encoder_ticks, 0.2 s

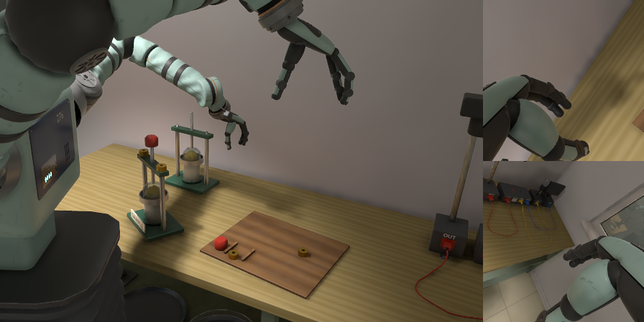R joints 128 56 -92 86 -109 92 -150, 509 -108 558, 0 0 -100, 100 0 0, 81, tips 13 -10 103, 18 89 104, 3 90 105. L joints 50 104 -68 114 72 -67 109, 409 515 239, 4 -1 -100, -70 -72 -2, 42, tips 12 -12 104, 20 -67 105, 5 -67 105. Torso joints 391. Base. Camera 392 -763 723, 3 92 -39, 100 -1 4
3503,2681,1001,3029,806,3097,340,81,13,-10,103,18,89,104,3,90,105,2616,3231,1273,3345,2872,1289,3283,42,12,-12,104,20,-67,105,5,-67,105,391,0,0,2048

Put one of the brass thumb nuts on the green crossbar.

3502,2682,1001,3032,805,3095,342,81,13,-10,103,18,89,104,3,90,105,2659,3132,1237,3322,2836,1237,3334,42,13,-12,104,20,-67,105,5,-66,105,392,0,0,2048
